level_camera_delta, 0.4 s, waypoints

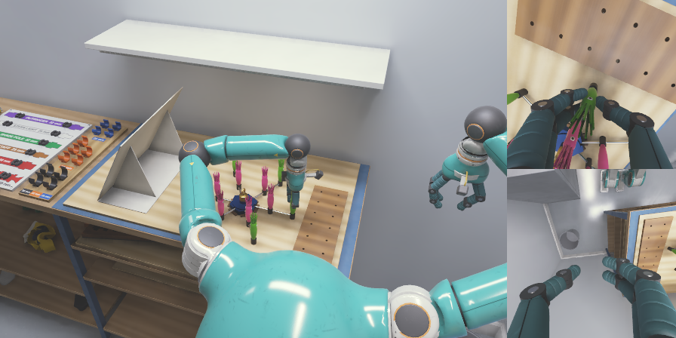R 460 648 725, 5 99 15, -92 -1 38, 31, tips 0 -25 145, 12 24 147, -12 23 147. L 128 889 996, 2 99 11, 2 11 -99, 9, tips 0 13 144, 12 -14 146, -12 -13 146. Base. Camera 975, 0 60 80, 100 0 0

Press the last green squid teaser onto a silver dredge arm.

R500500500500500500499t500501500i500500500m500500500 L500512501500500500491t500465478i500531483m500531483 B500500500
